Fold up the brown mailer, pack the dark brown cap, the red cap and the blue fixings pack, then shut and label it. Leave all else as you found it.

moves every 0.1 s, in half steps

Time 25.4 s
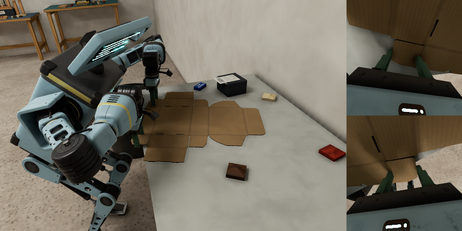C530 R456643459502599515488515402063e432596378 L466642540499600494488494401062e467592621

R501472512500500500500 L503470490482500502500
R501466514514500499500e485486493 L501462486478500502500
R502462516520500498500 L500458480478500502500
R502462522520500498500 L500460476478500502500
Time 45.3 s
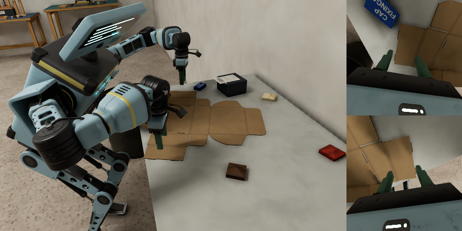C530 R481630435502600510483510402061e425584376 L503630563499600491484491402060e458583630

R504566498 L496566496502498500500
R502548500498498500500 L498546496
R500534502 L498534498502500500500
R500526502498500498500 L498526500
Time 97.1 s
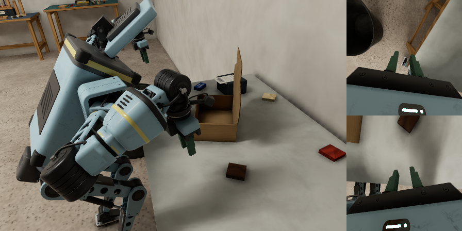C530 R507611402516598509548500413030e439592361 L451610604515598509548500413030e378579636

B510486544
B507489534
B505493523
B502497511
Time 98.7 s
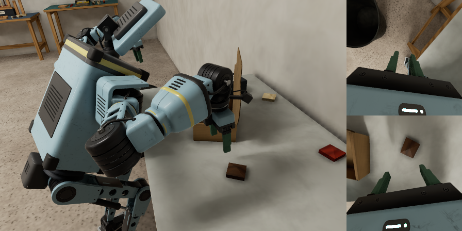C530 R529614410510599505525502403079e461580366 L443610608514598510558500419030e368579631

R539516490499548508500
R539516488499548508500
R537514488499546508500
R535514490499544508500e539500508
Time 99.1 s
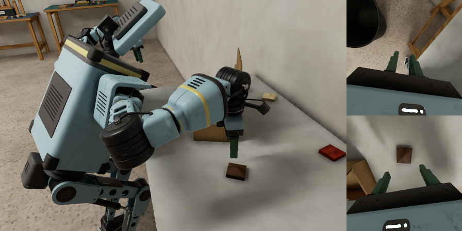C530 R537618408505600502490502401079e469577368 L443610608514598510558500419030e368579631

R531512491497540508500e537504508
R525510493497534506500
R516506496498520502500
R504502498500506500500
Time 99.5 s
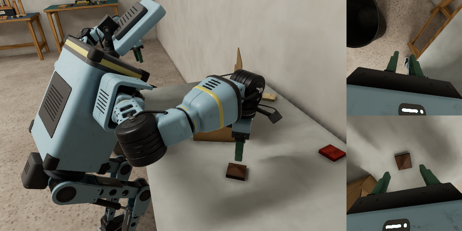C530 R543620406500600500466500406079e476577370 L443610608514598510558500419030e368579631

hold
hold
hold
hold
R498534504500500500503
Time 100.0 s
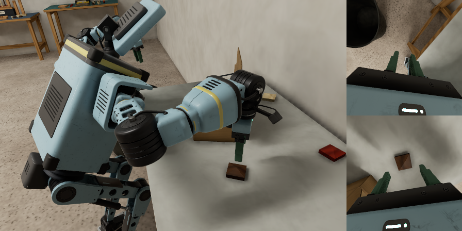C530 R543620406500600500466500406079e476577369 L443610608514598510558500419030e368579631

R495568507
R494584505
R496580502
R498566502e502510498
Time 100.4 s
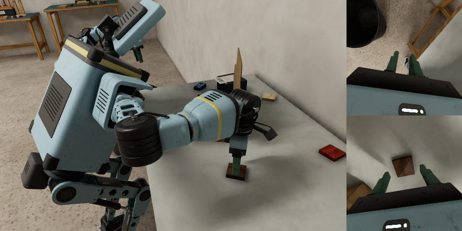C530 R542634407500600500466500406080e475578369 L443610608514598510558500419030e368579631

R498546500
R500524500
hold
R500500500
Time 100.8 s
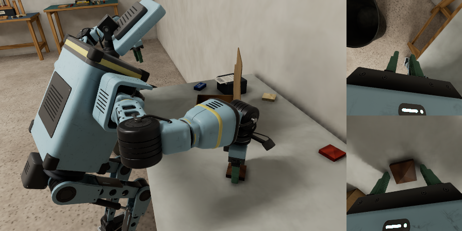C530 R542642407500600500466500406082e475579369 L443610608514598510558500419030e368579631

R500500500500500500493
hold
R500500500500500500493
hold
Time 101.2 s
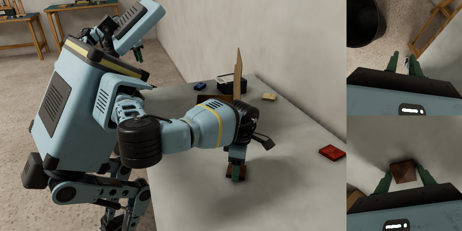C530 R542643407500600500466500406070e475579369 L443610608514598510558500419030e368579631

R500500500500500500493
hold
R500500500500500500493
hold
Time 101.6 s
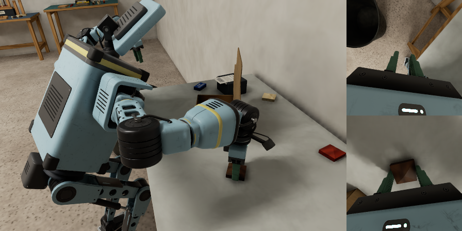C530 R542643407500600500466500406058e475579369 L443610608514598510558500419030e368579631

R500500500500500500493
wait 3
R500468500
R500434500
R500412500
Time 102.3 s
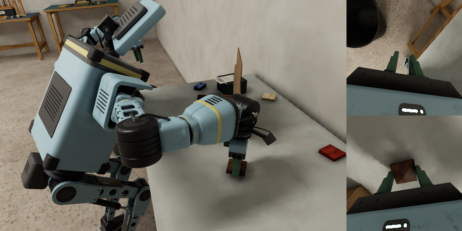C530 R542635407500600500466500406058e474578369 L443610608514598510558500419030e368579631

R498408502e504500502
R486414505500498500500
R467428509500496500500
R442452518500496502500
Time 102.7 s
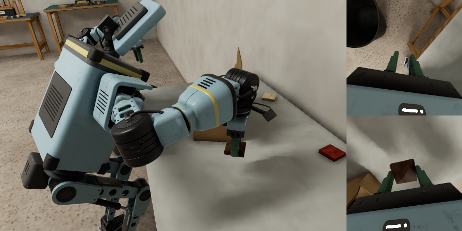C530 R539617408501600500467500406058e473577369 L443610608514598510558500419030e368579631

R425476530500494502500
R439492553500492500500e474476501
R463498574500492500500e515480508
R492502593500492502500
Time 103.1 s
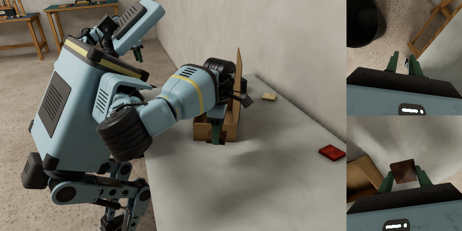C530 R526614419501600499472499404058e469573369 L443610608514598510558500419030e367579631

R513502603502492502500
R521502602502492502500e624550535
R520502596500492500500e629574545
R515502567
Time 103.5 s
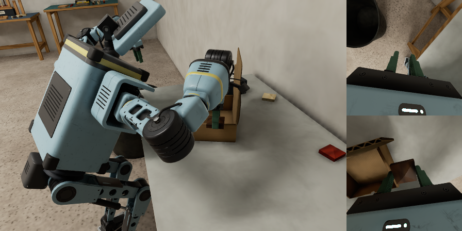C530 R530614441500600500478500402058e495582376 L443610608514598510558500419030e368579631

R508500533500498500500
R504498516
R503500512
R503500512500498500500
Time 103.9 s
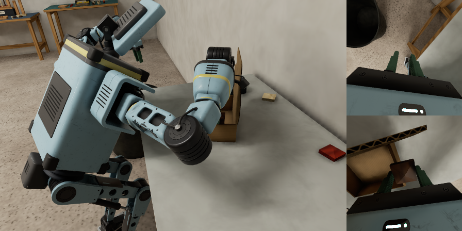C530 R531614447500600500478500402058e503589381 L443610607514598510558500419030e368579631

R503500512
R503500512
R505500512
R505502514
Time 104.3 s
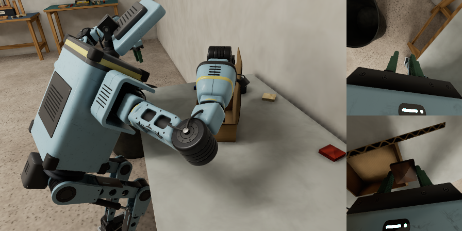C530 R532614449500600500479500402058e507593384 L443610608514598510558500419030e367579631

R503502514500498500500e513510511
R503502512
R503500512
R503500512
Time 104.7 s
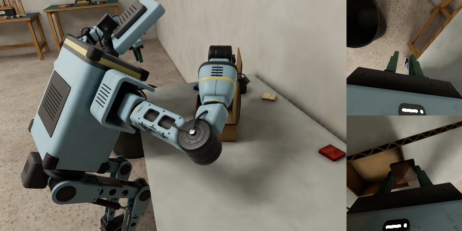C530 R533615452500600500480500402058e511595387 L443610608514598510558500419030e367578631

R505500512500498500500
R503500512
R503500512
R503500514e504482504 Le500500498
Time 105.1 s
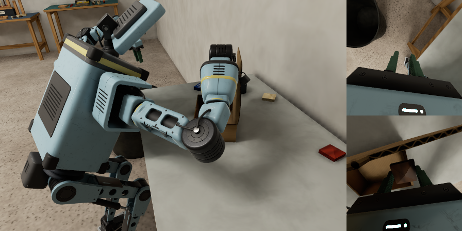C530 R533614454500600500481500402058e513595389 L443610608514598510558500419030e367578631

R516504535500496500500e522488522
R529512561502494498500e543498550
R526540556e532510541
R513568531e505514506
